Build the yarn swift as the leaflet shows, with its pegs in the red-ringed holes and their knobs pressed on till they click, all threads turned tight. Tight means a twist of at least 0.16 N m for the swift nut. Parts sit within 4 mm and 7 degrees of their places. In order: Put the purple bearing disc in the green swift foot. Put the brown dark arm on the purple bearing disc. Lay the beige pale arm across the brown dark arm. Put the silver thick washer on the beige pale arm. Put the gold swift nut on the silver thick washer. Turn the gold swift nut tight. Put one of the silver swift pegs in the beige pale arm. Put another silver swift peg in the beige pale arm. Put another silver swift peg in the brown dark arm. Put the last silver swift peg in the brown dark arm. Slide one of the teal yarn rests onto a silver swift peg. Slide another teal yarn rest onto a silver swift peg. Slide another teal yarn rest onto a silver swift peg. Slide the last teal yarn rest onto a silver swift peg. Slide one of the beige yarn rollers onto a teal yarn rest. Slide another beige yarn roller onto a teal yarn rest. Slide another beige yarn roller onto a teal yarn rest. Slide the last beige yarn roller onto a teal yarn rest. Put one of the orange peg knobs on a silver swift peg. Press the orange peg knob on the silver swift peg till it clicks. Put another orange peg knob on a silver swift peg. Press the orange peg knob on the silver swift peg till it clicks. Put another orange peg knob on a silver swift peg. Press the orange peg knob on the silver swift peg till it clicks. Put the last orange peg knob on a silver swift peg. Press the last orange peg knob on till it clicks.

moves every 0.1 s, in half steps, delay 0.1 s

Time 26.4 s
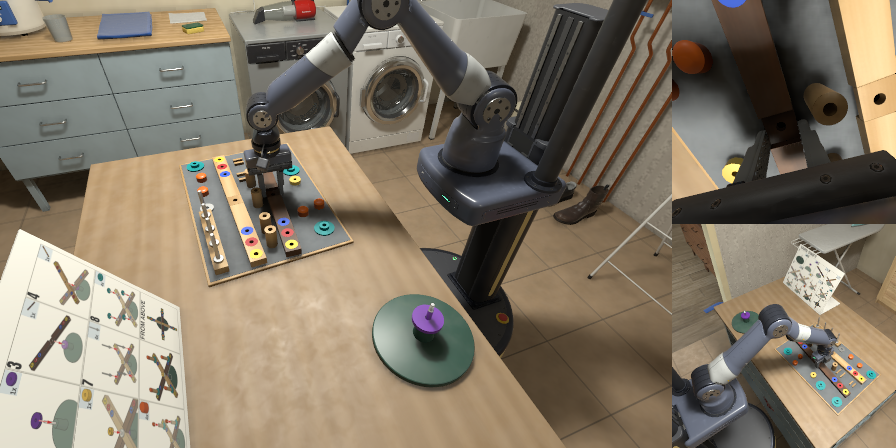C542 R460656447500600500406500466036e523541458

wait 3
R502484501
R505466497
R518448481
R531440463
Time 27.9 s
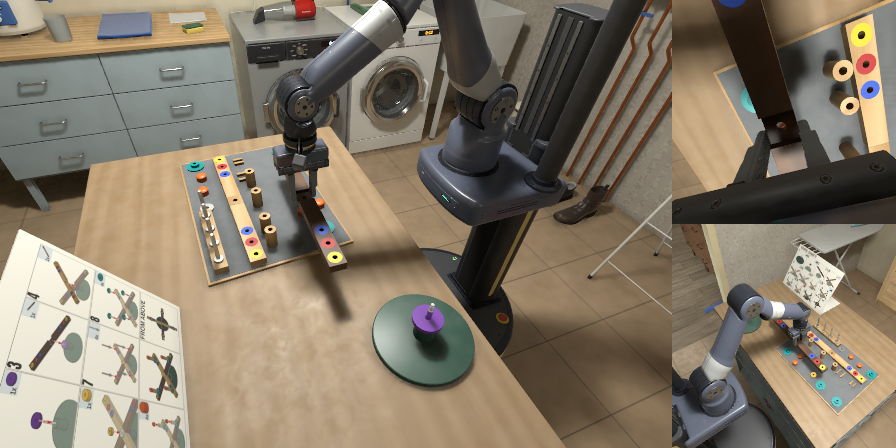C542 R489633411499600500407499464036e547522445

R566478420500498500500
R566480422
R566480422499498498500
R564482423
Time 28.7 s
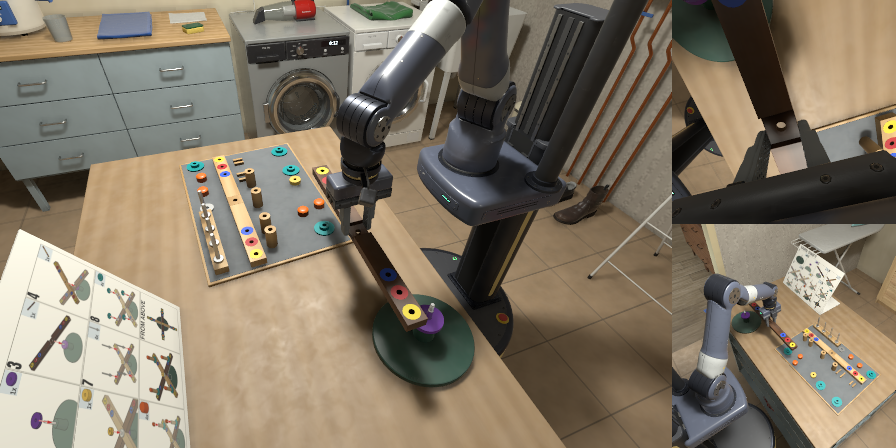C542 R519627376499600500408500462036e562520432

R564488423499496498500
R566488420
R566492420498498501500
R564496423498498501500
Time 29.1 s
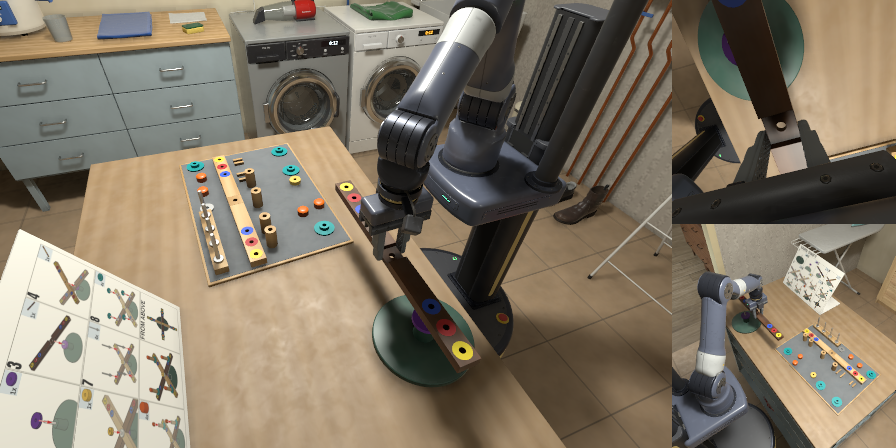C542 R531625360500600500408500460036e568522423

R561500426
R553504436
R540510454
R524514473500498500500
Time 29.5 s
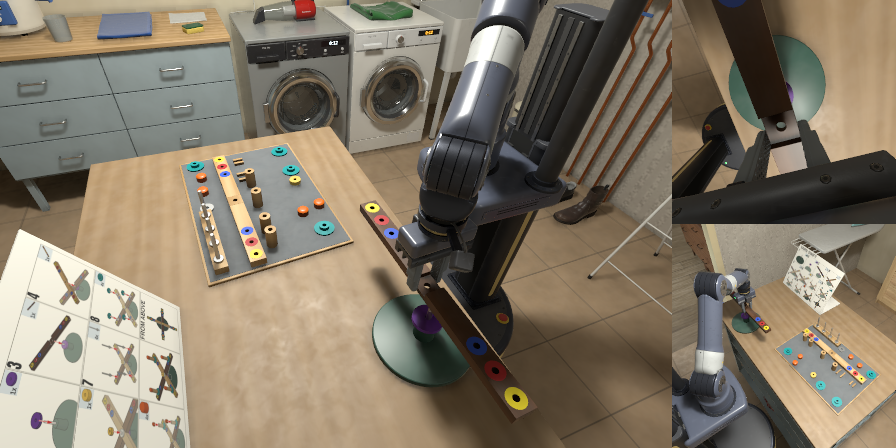C542 R543626346500600500408500460036e572526415

R510510489
R504504499
hold
hold
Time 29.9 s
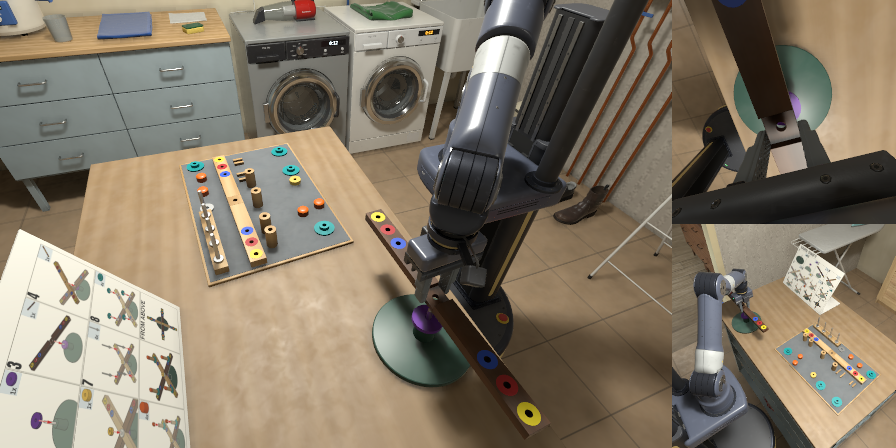C542 R545628344500600500409500459036e572528413

hold
R499500502
R499504502
R501508502
R501508502
R501508502
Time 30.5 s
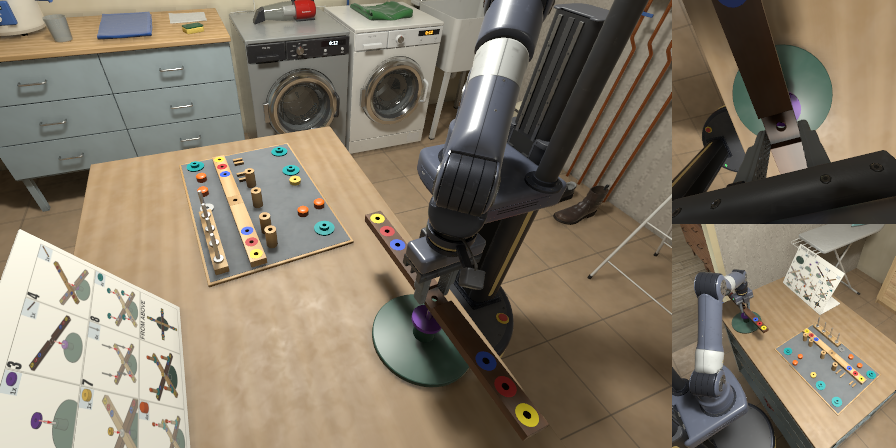C542 R545630344500600500409500459036e571528413

R501508502
R501508502
R501508504
R501510504
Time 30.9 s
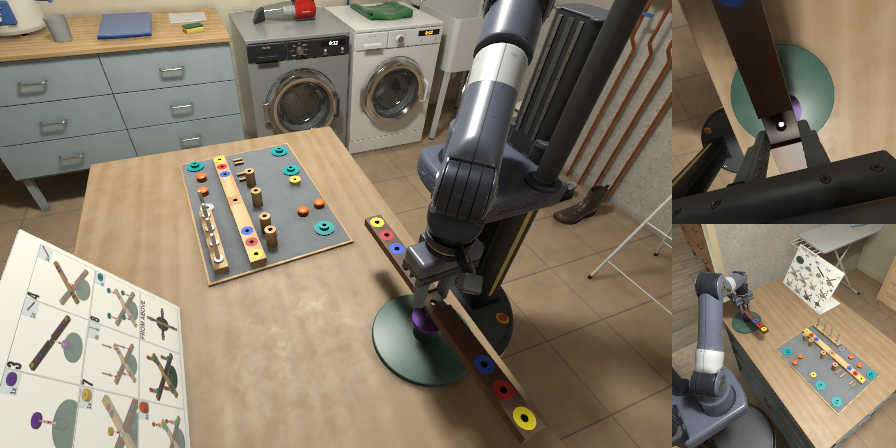C542 R544633344500600500409500459036e571529412

R501510502
R501508502498500499500
R501508502
R501508502
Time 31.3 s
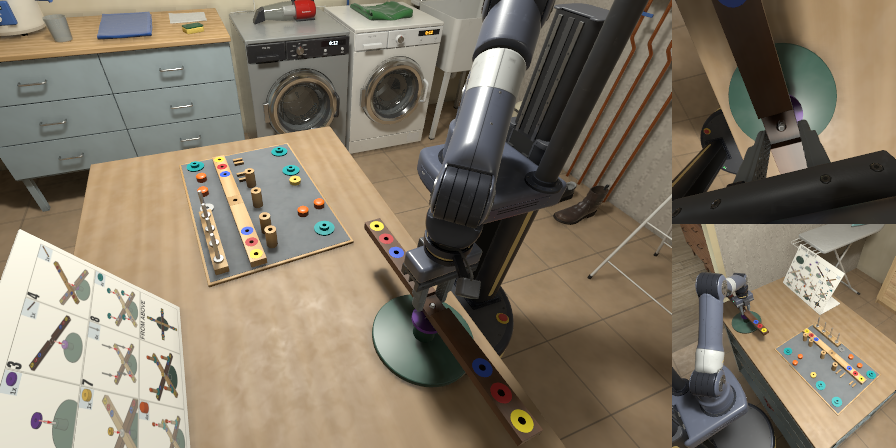C542 R544635344500600499409500459036e571530411

R501510502
R501508502
R501508502
R501508502
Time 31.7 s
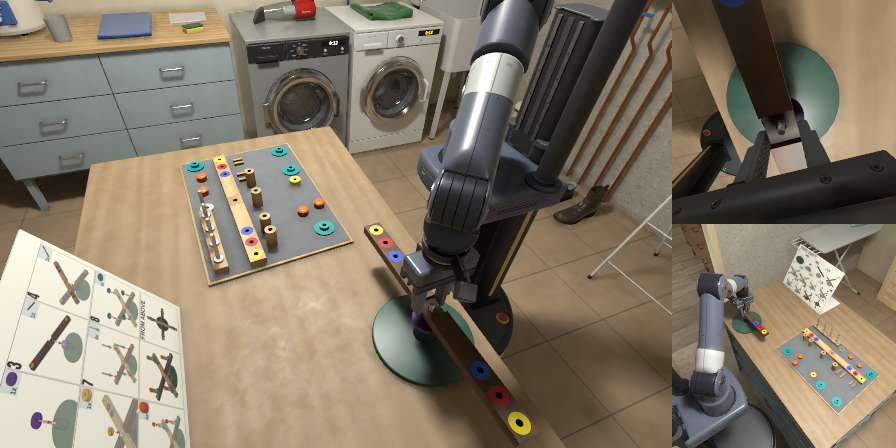C542 R544637344500600499409500459036e570531410

R501508502
R501508502
R501510502
R501508502
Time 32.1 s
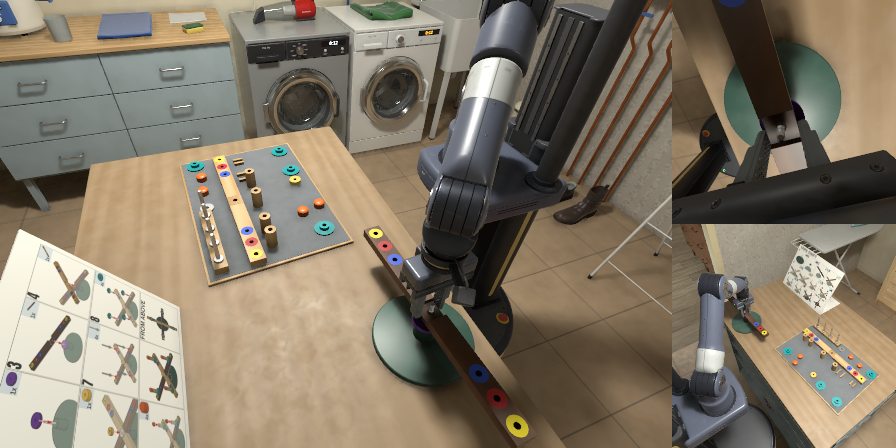C542 R544640344500600499409500459036e570532409

R501504502
R501500504
hold
R501498502
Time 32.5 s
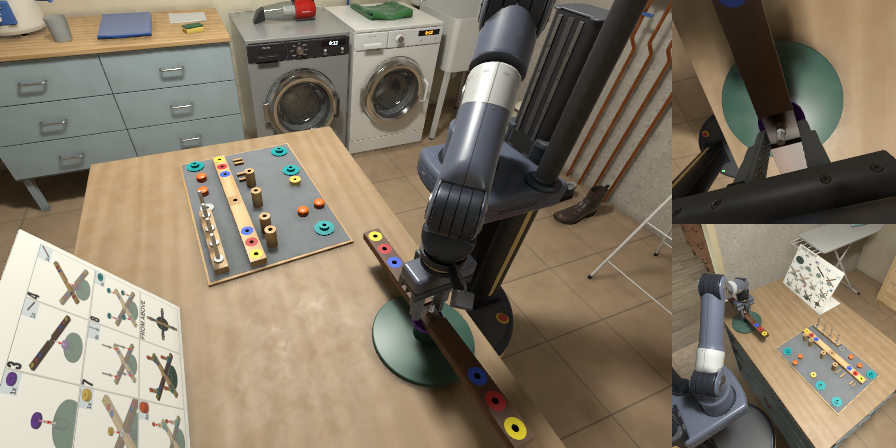C542 R545641344500600499409500459036e570532409

hold
hold
R501500502500500500512
hold
hold
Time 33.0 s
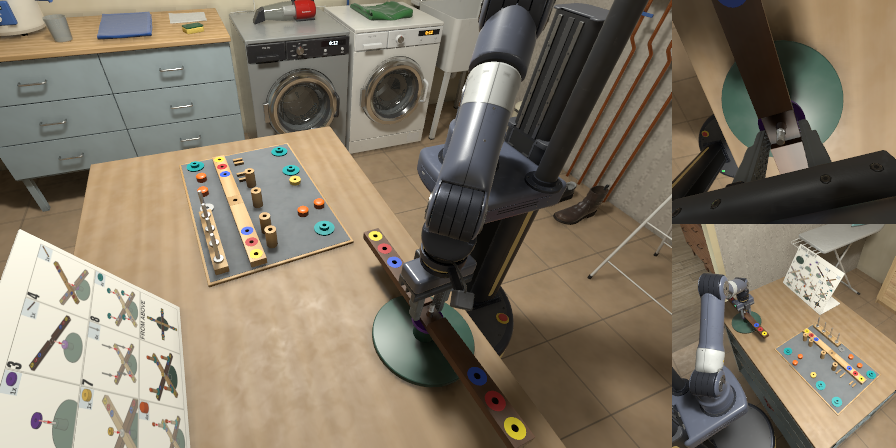C542 R544641344500600499409500459048e570533409

hold
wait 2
R499482504
R498464507500502500500
R488456516500512500500
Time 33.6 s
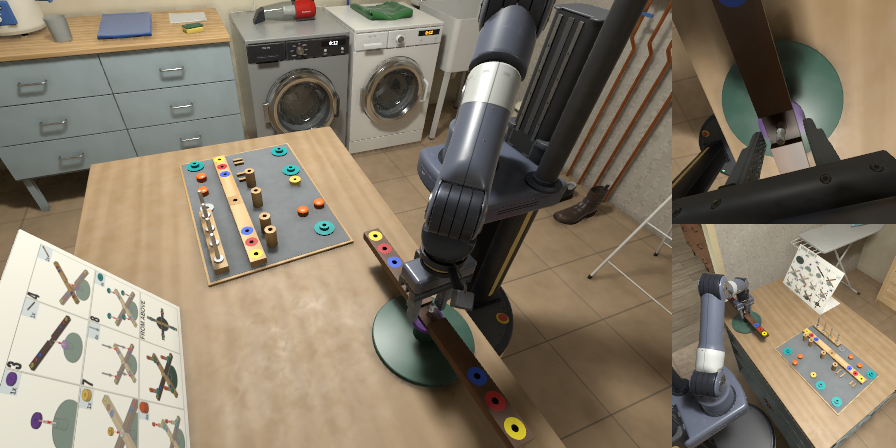C542 R544638345500600499409500459048e570531410

R476456525500524500500
R468462533500532500500
R463468539500536500500
R461474539501536502500
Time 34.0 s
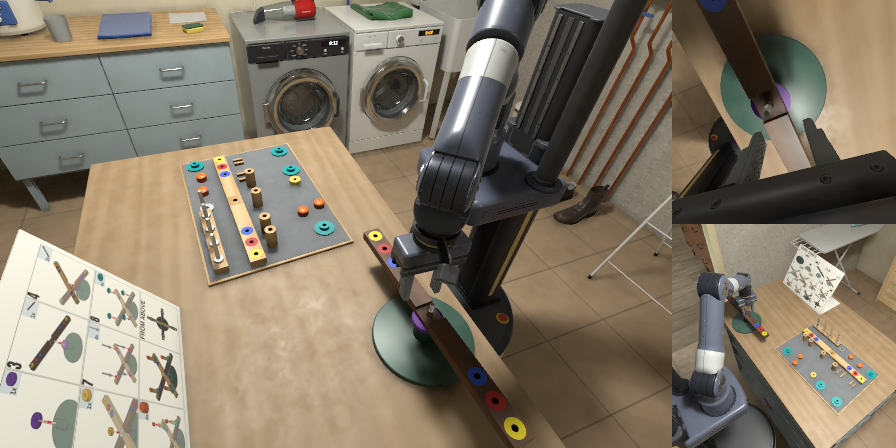C542 R537630351500600499402500480048e569526417

R459478540501536502500
R459482540500536500500
R459484542500536500500
R457486542500538500500
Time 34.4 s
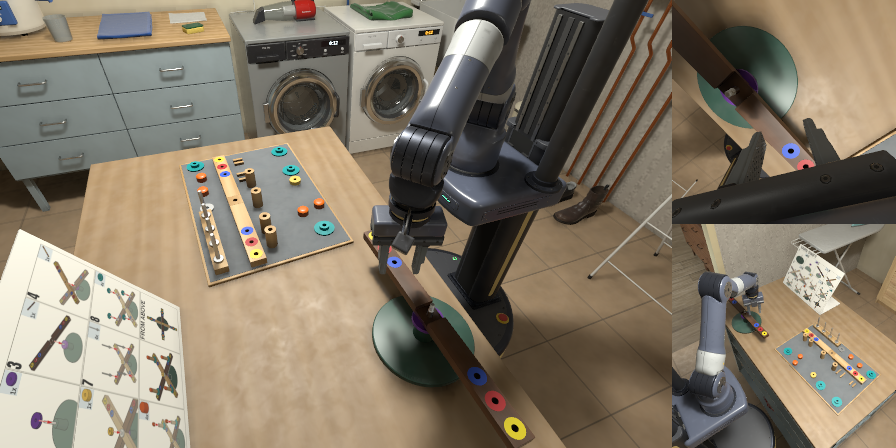C542 R528626359500600499400500508048e566523423

R457488542500538500500
R457488542500536500500
R459490542500536500500
R459492542500536500500
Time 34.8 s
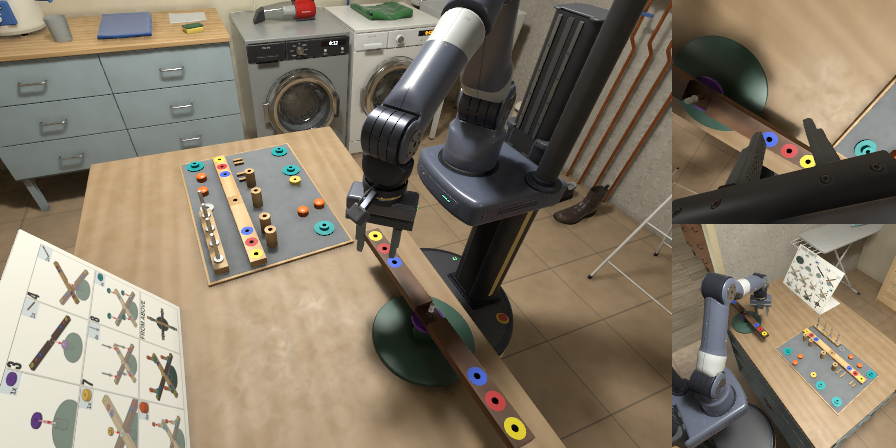C542 R519624368500600499407500536048e563522427

R458492544500536500500
R458492544500536500500
R457494542501536502500
R457496542501536502500
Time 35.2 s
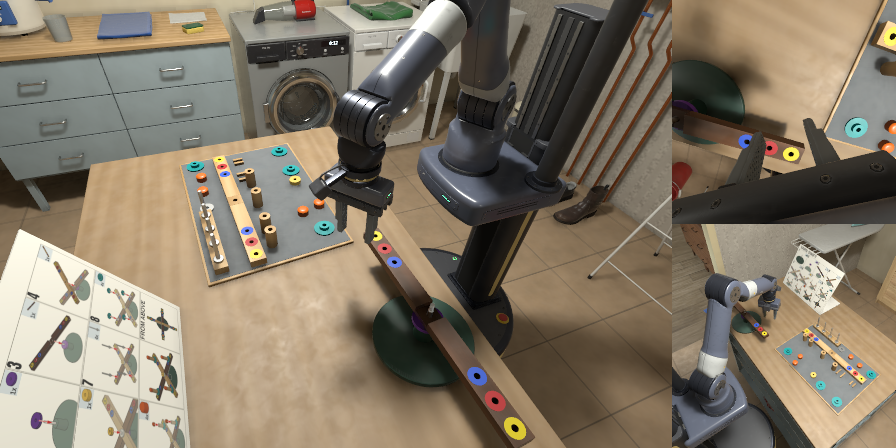C542 R510622376500600499418500558048e559521432

R459496542500536500500
R457498542500536500500
R457500542500534500500
R457502542500536500500
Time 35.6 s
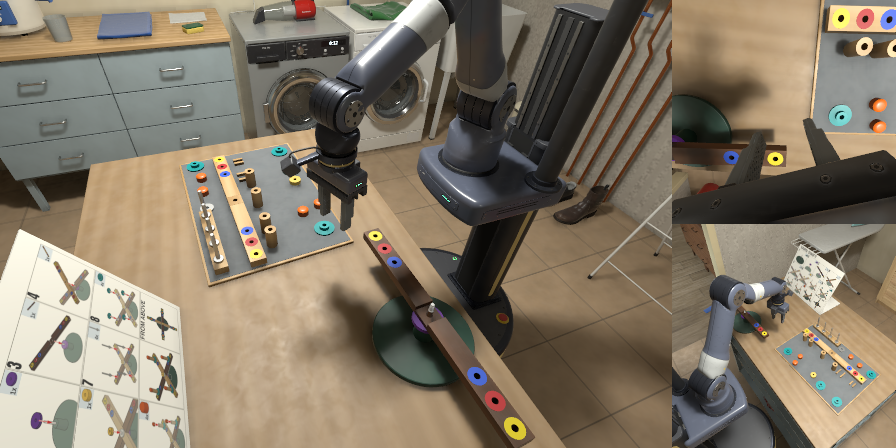C542 R499622386500600499439500580048e555521435

R459502542500536500500
R466506536502528501500
R476510525502518501500
R487508514500508500500
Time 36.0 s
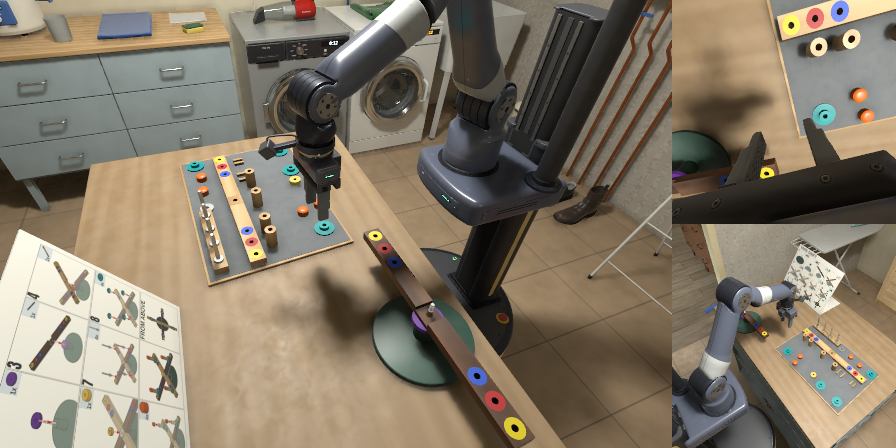C542 R492623393499600500457500590048e551523437

hold
hold
hold
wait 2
B505500500
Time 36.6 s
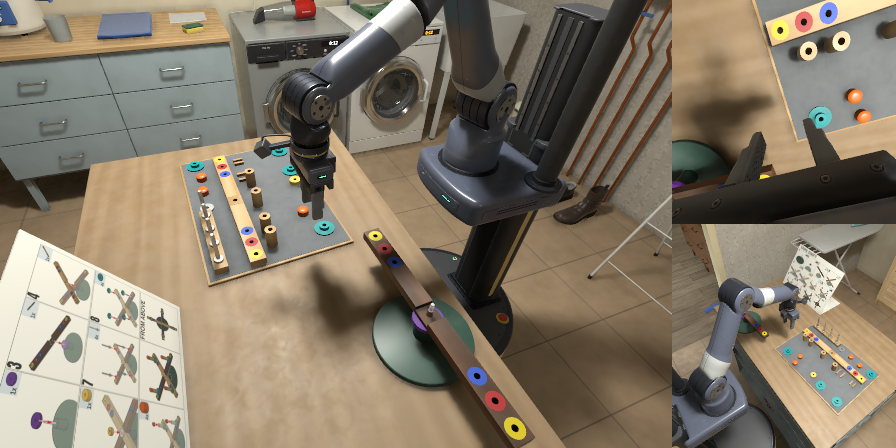C542 R491624393500600500458500591048e551523437

B510500499
B509501499
R499500502
hold
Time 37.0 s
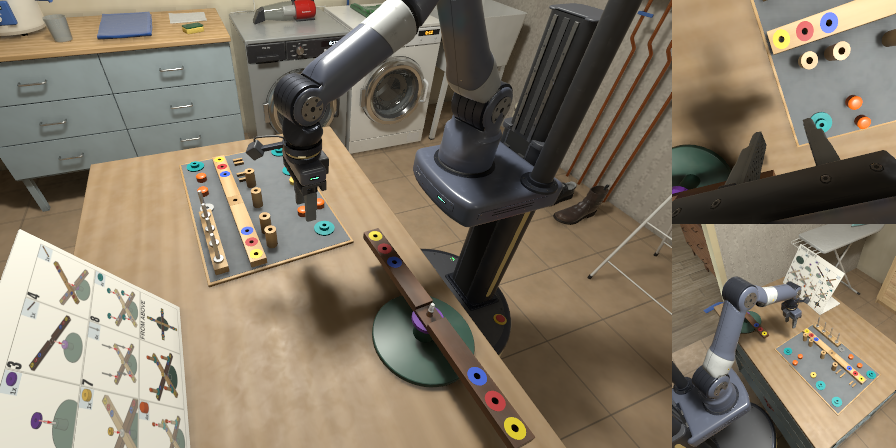C542 R488624392500600500458500591048e548523436

hold
hold
hold
R497484505
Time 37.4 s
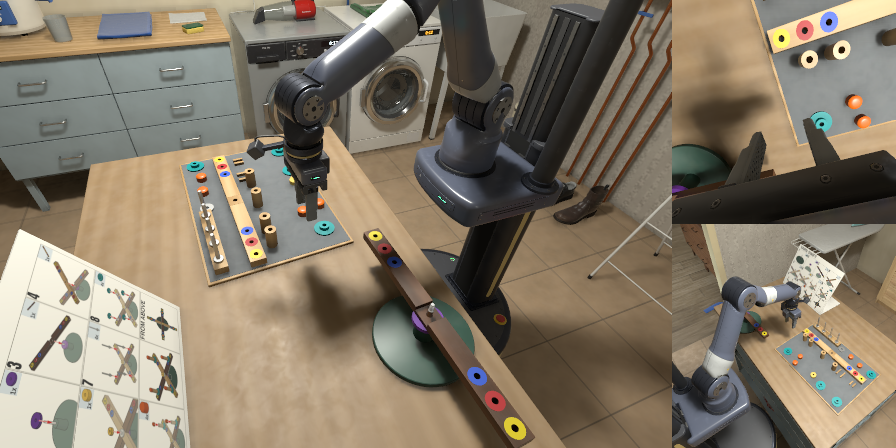C542 R488624392500600500458500591048e548523436

R492470510500502500500
R478474525500512500500
R463486539500524500500
R457496547500532500500
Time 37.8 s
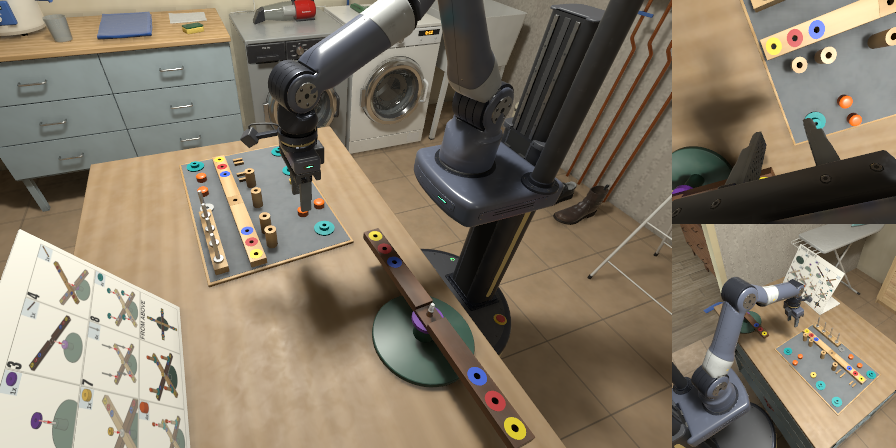C542 R482619398500600500470500595048e547522439

R457502547500536500500
R456506545500536500500
R456508543500536500500
R458512544500536500500
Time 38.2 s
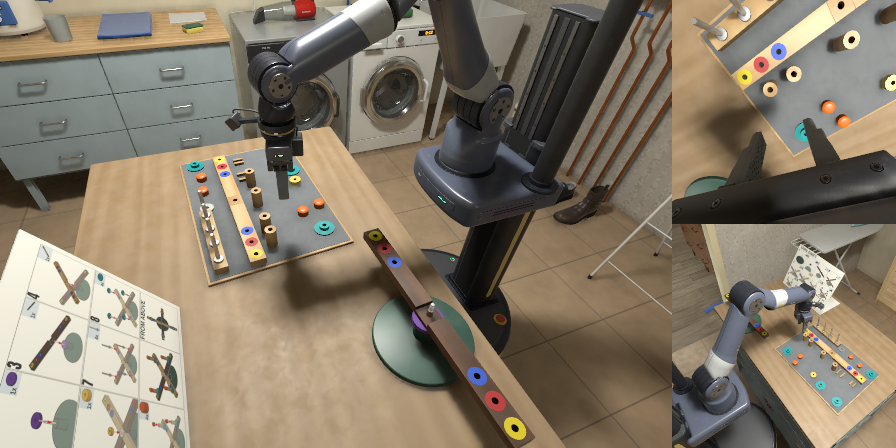C542 R472621408500600500498500600048e541525442

R458512544501536502500
R457514542501536502500
R457516542500536500500
R459516542500536500500
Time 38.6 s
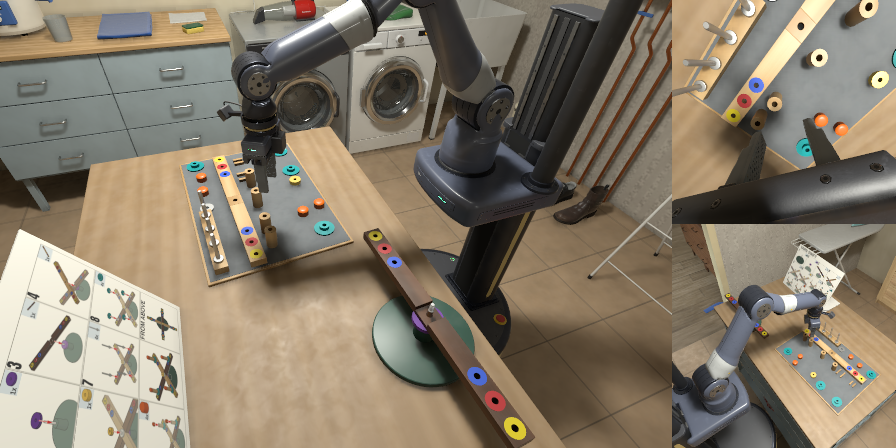C542 R463624416500600500522500598048e534529445

R457516542501538502500
R457520542501536502500
R457522542500536500500
R459522542500536500500
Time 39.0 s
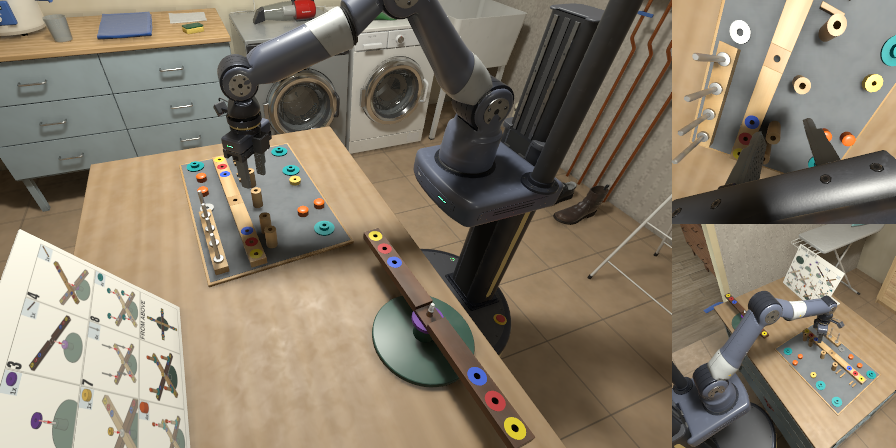C542 R453629425500600500548500588048e527535448

R461522541501536502500
R463524539501536502500
R463526539500536500500
R463530539500536500500
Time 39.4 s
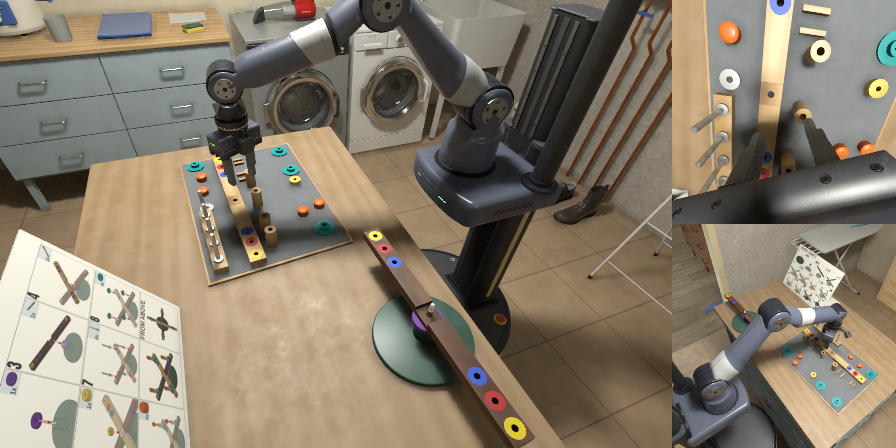C542 R444635434500600500571500571048e520542452

R464532536501536502500
R468538533501536502500
R470542529500534500500
R481540522500526500500
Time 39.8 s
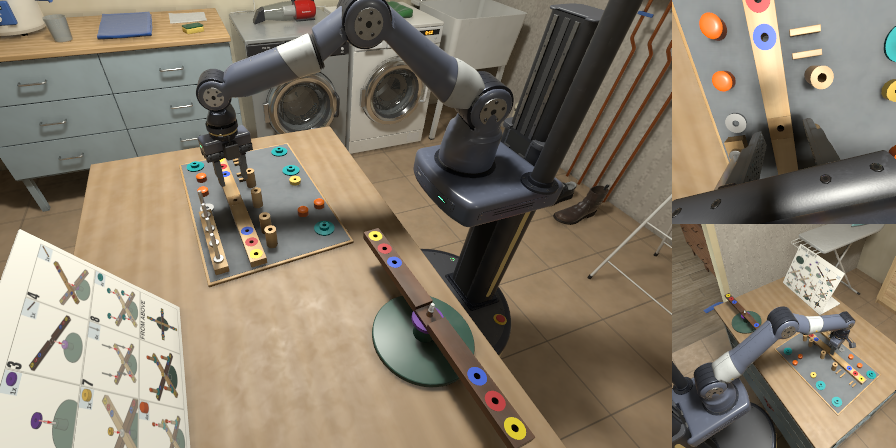C542 R436645441500600500588500547048e514551455

R491536513501518502500
R497522505
R501506502500502500500
hold
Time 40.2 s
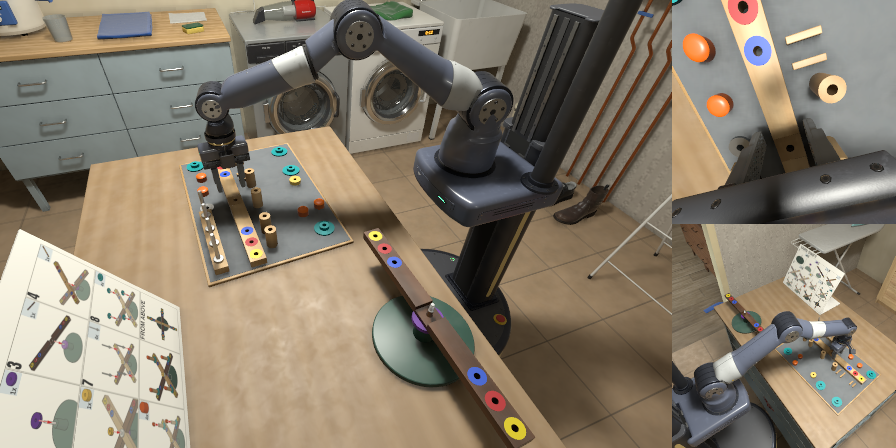C542 R435649442500600500591500542048e512555455

R502500499
hold
hold
hold
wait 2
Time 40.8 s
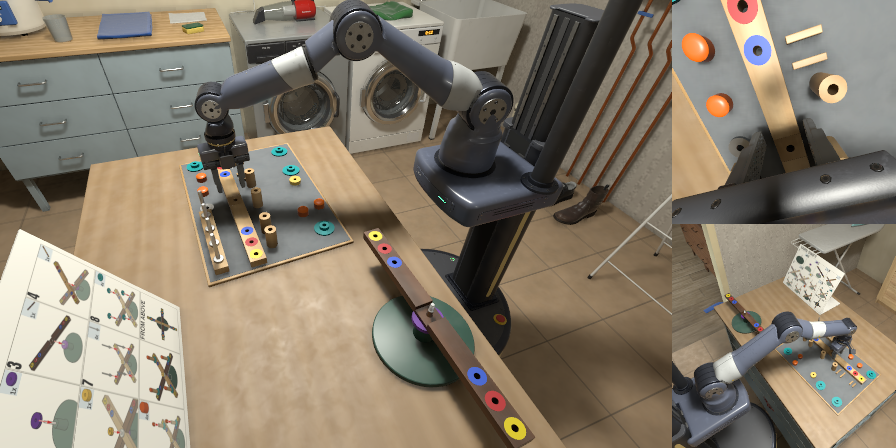C542 R435649442500600500591500542048e512555455

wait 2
R502510499
R501522498
R501528498
R502526499
R502518501
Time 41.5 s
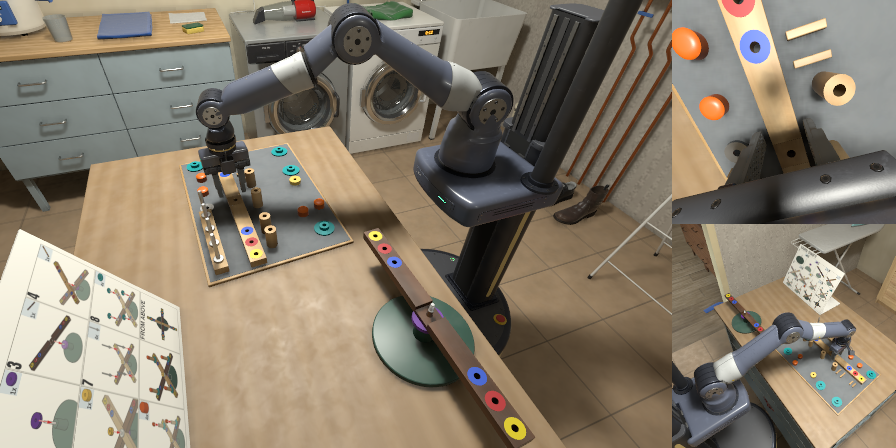C542 R435654442500600500591500542048e510558455

R501510502
hold
hold
R502496499499500502460
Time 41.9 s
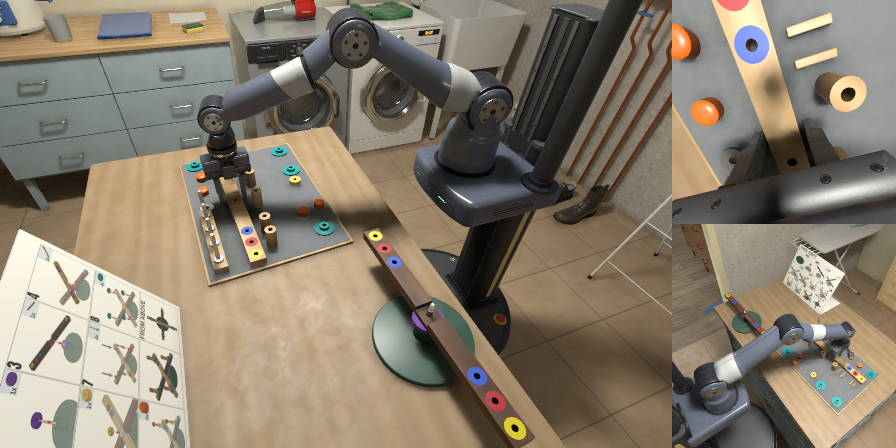C542 R435656442500600500591500542048e510559455

R502498499498500501460
R502498501500500500460
R502500501500500500464
hold
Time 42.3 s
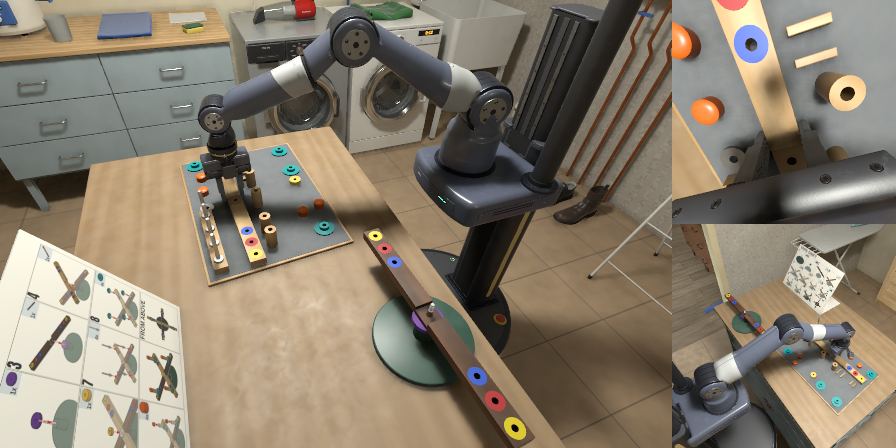C542 R435656442499600500591501542035e510558455

hold
R502482501
R502462499
R507436494500498500500
R518422483500496500500
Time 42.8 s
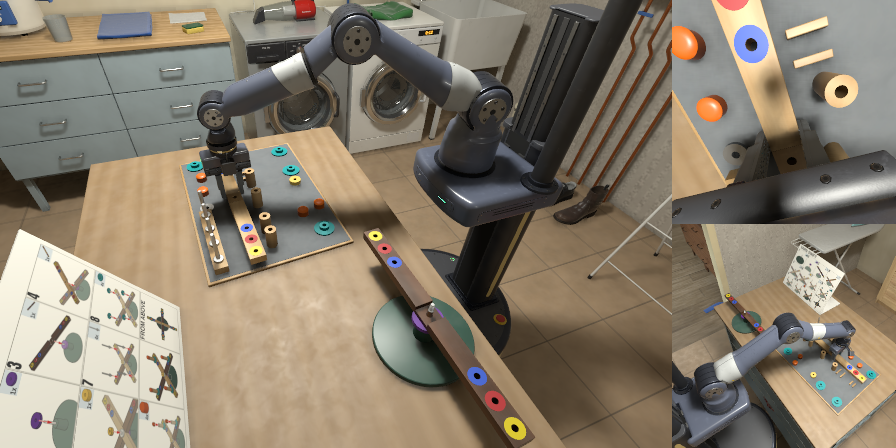C542 R436648441499600500591501542035e512554455

R541428460500484500500
R561444440500472500500
R573458431500468500500
R576466426500466500500
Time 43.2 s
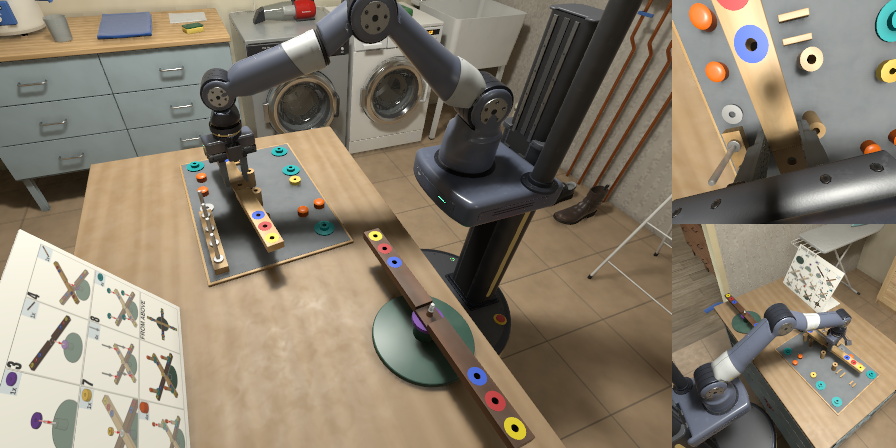C542 R447636429499600500582501558035e522540450

R576472426499466498500
R576476426499468498500
R576478426498468499500
R576480426498466499500
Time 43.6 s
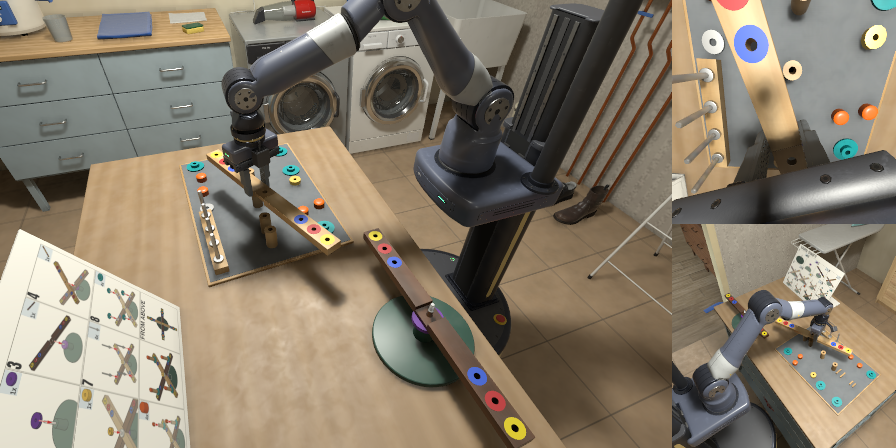C542 R462631415499600500567500575035e533531443

R577482426500466500500
R579484423500466500500
R576484426499468498500
R577484424499466498500
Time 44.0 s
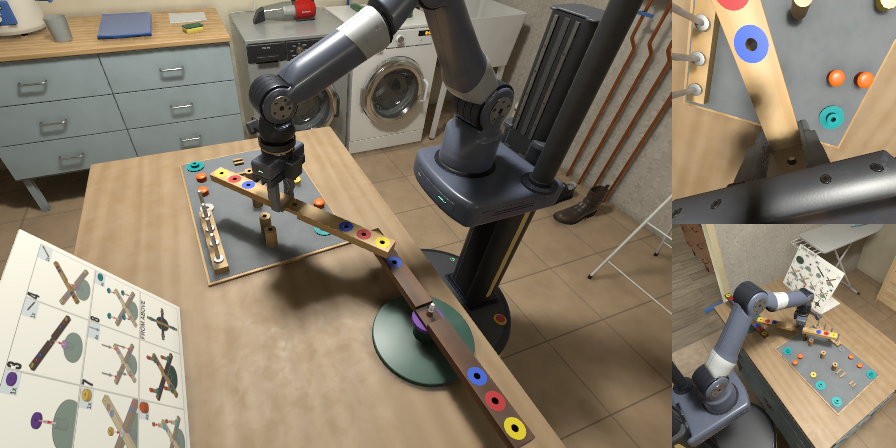C542 R481627396499600500542500591035e543526436

R576486426498468501500
R577488426498468501500
R576488426499466498500
R576490426499466498500
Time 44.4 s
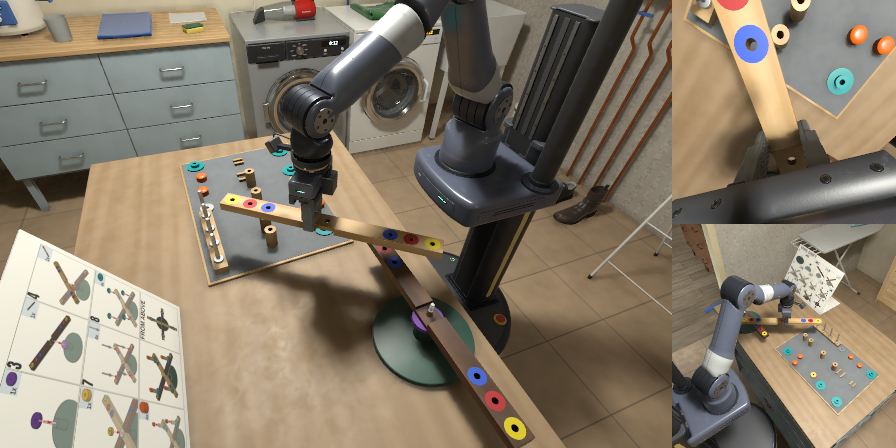C542 R496625381499600500521500598035e552524430

R576492426499468498500
R577492426499468498500
R577494424500466500500
R576496426498466501500
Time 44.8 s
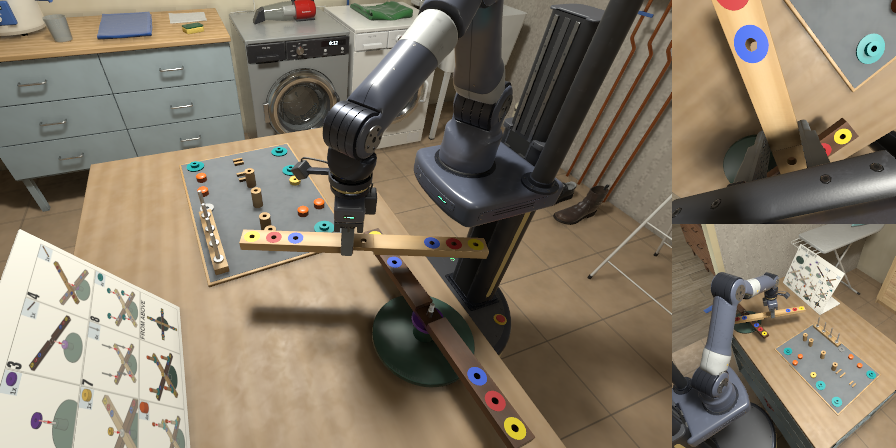C542 R513624364499600500495500600035e559524423

R576498426498468499500
R576500426499468498500
R570502430499468498500
R564508437500472500500
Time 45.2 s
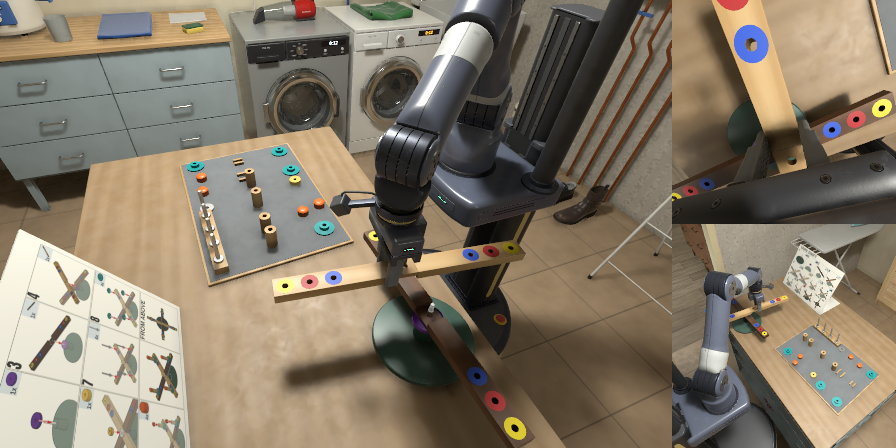C542 R532625345500600500467500594035e565528414

R544512457498484501500
R528514474498492499500
R512510491
R504504499
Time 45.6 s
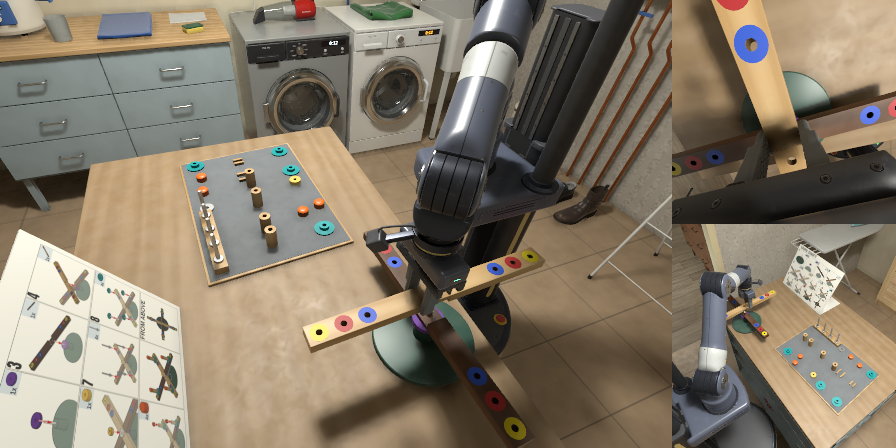C542 R539628338500600499459501591035e567531409

R501500502500500500500
hold
hold
hold
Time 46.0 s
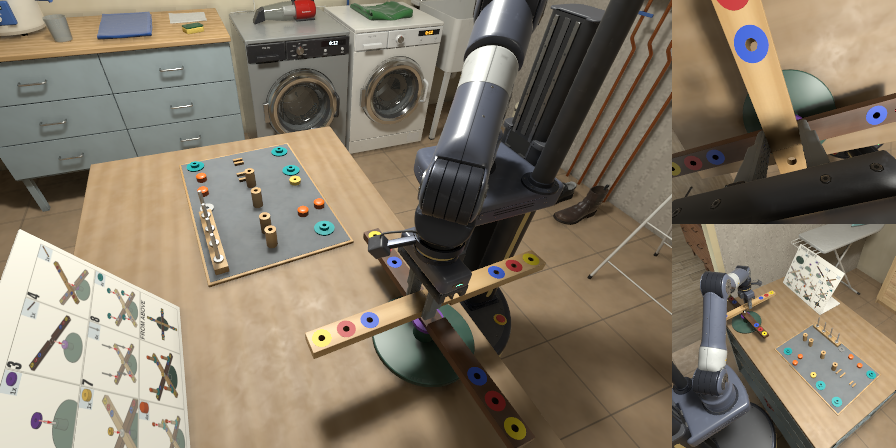C542 R539628338500600499459501591035e567531409

hold
hold
R501496504
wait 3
R499500502
R499504502
R501508504
R501508504
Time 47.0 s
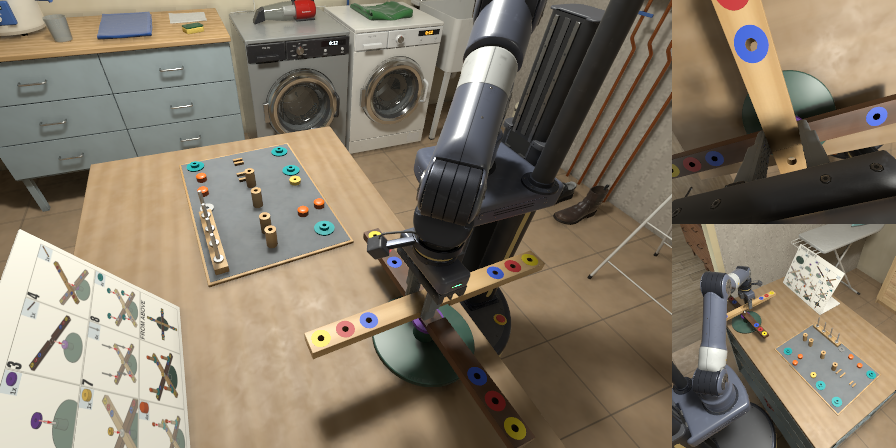C542 R539630338500600499459501591035e567531409

R501508502
R501508502
R501508502
R501506502
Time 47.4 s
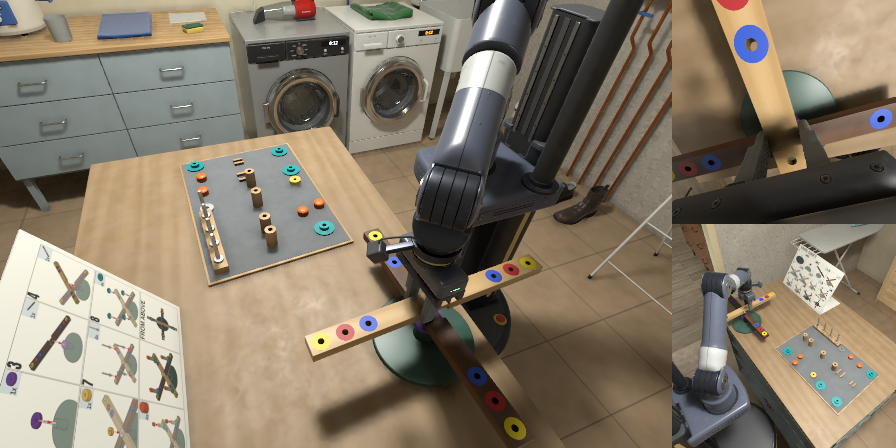C542 R538632338500600499459501591035e567532408

R501506502
R501508504
R501508504
R501506502
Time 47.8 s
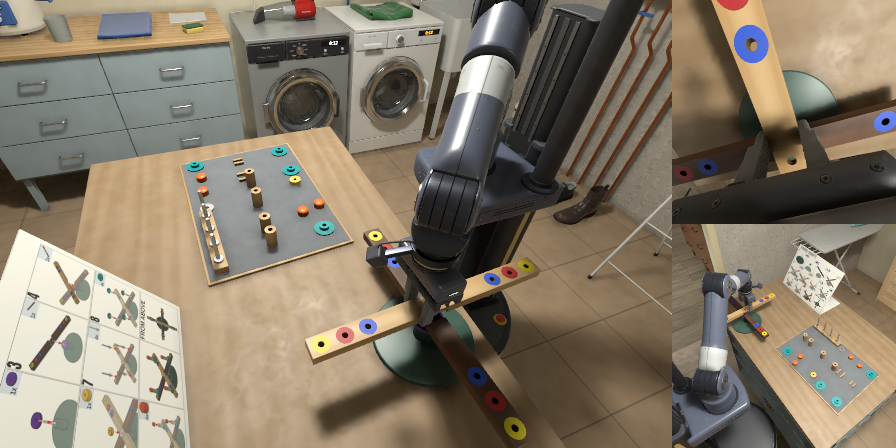C542 R538634339500600499459501591035e566533408

R500506500
R501508502
R501508502
R501508502
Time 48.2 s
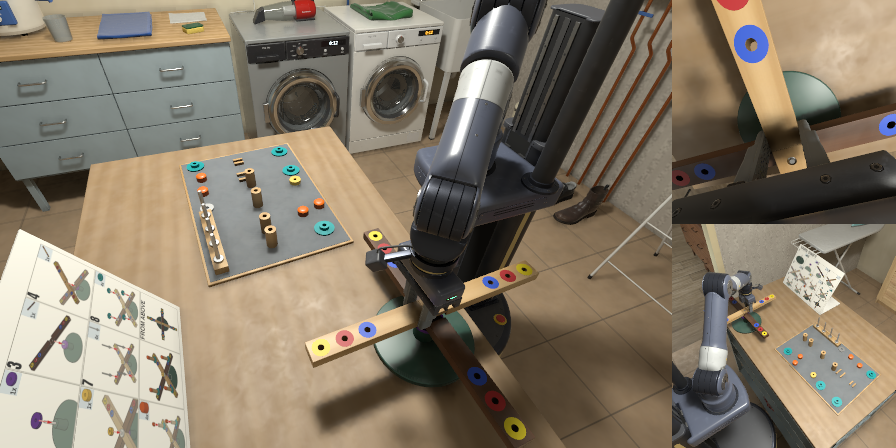C542 R538636338500600499459501591035e566534407

R501506502502500499500
hold
R501500502
R501500504
